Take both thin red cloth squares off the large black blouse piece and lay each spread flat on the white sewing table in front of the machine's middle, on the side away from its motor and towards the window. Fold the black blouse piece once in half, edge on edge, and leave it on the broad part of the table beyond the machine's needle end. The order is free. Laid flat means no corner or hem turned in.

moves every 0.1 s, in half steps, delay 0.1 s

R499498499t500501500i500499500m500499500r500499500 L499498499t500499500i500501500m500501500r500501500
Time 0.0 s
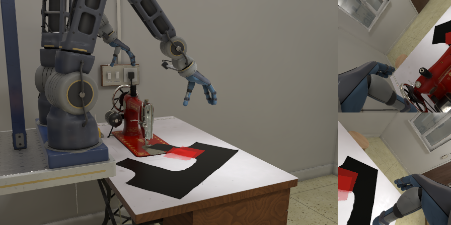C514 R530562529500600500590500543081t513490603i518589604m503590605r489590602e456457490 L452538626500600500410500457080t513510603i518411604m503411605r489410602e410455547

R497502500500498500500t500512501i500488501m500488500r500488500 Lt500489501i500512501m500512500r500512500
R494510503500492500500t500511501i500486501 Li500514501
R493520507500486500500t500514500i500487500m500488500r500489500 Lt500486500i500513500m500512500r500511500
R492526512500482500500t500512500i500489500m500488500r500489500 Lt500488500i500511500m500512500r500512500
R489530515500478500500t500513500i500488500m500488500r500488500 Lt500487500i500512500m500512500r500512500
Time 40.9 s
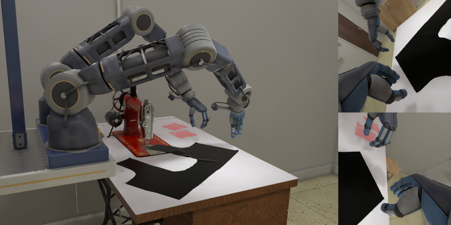C514 R569599563500600501524499597034t513517605i518562605m504563605r490563602e522513480 L537599592500600500411500545025t512480604i518441605m503441606r489440603e474492569

L501498490500506500500
hold
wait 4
R499496499
hold
R499498499
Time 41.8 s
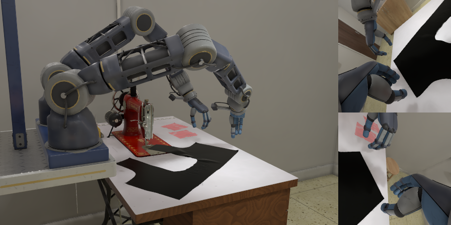C514 R569599563500600501524499597034t513517605i518562605m504563605r490563602e522513480 L537599590500600500413500549025t512480604i518441605m503441606r489440603e475493568

hold
R499498499
R499500499 L499500499
R499508501 L500508497
R499520504 L501520499
R498538509501502499500 L504540498
R499550510503502500500 L507552495
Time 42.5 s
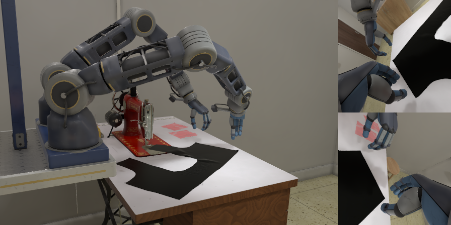C514 R569601563500600501524499597034t513517605i518562605m504563605r490563602e522515481 L537601590499600500413500549025t512480604i518441605m503441606r489440603e476494569

R498548509503500500500 L505548494
R499538504 L503536494
R497528503501500499500 L500528497501502499500
R497524500 L500524497
R497520500 L500522500
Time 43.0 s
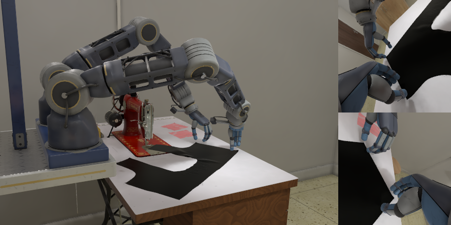C514 R569613565500600502525498597034t513517605i518562605m504563605r490563602e525523483 L539613589500600500413500549025t512480604i518441605m503441606r489440603e479502572

R496518502 L501520499
R490512505 L507510495
R486504506 L510504493
R487504505t501500500 L507504493m500499500
hold
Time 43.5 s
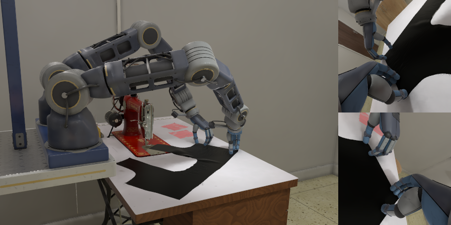C514 R568616566501600502525497597034t511516605i518562605m504563605r490563602e525525484 L540616589500600501413500550026t513481604i517442605m503442605r489440603e481505573

hold
Rt502500500 Li500499501m500499500
Ri500494500m500494500r500494500
Rt502501500i501493501m499492501r499491501 Li500498501
Rt504514500i501493501m499492501r499491500
Ri500493500m500491499r500490499 Li501497500
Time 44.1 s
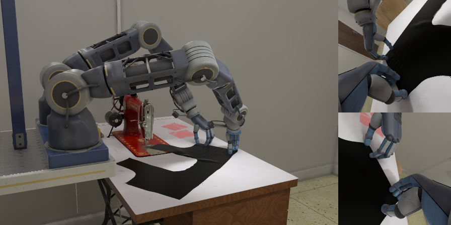C514 R567617567501600502525498597029t511516604i518557606m503557606r489557603e525525485 L541616588500600501413500550026t512481604i517443605m503441605r489440603e481505573

Ri500492499m501490498r501490498
Rt502507500i499492499m501490498r501491498 Li501497500
Rt501506500i499492499
Rt501506499 Lt501499500
Rt502507499 Li500497501
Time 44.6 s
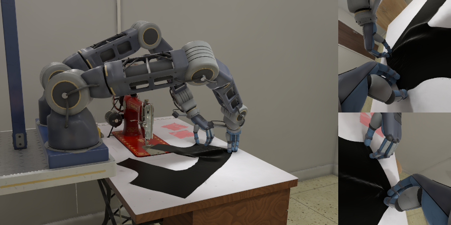C514 R567617567501600502525497597002t515531605i517546605m504544604r490544601e525525484 L541616588500600501413500550026t512480604i518441605m503441605r489440603e481505573

Rt502507499
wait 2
Li499497500
hold
Lt501494500i500506500m500506500r500506500
Lt501486500m500508501r499509500
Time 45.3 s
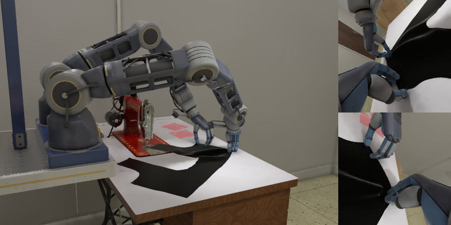C514 R567617567501600503525497597000t515535605i517547606m504544604r490544601e525525484 L541616588500600500413500550026t513480604i517441605m503441605r489440603e481505573

Li501507501m500508501r500509499
Li500507500m500509499r501510498
Li500508499m500508498r501508498
Li500508498
hold
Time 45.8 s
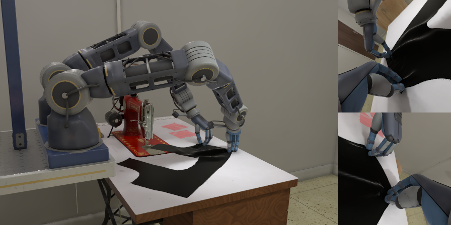C514 R567617567501600503525497597000t515535605i517547606m504544604r490544601e525525484 L541616588500600500413500550001t514466604i518451605m503453605r490454601e481505573

hold
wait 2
R497494497 L497496500e503500494
R499484499 L497486500e501494490
R501466499 L500466497
R506450497 L503450497
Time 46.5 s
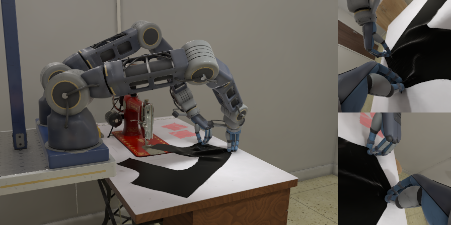C514 R567615567501600503525497597000t516536604i517547606m504544604r490544601e525524484 L541616588500600500413500550000t514466605i518454605m503455604r490456601e481505572

R511444494 L506444497
R517448494 L510448498
R515460495 L508460500
R510474495 L504474498
L501486499
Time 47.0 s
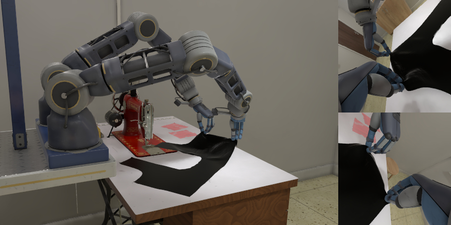C514 R570603565501600503525497597000t516536604i517547606m504544604r490544601e523518482 L543603588500600500413500549000t514467605i518455605m503455604r490456601e478498568

hold
R499498499
hold
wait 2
R501494490501504499500 L504494490500500497500
R503488476504508496500 L512486478503500494500
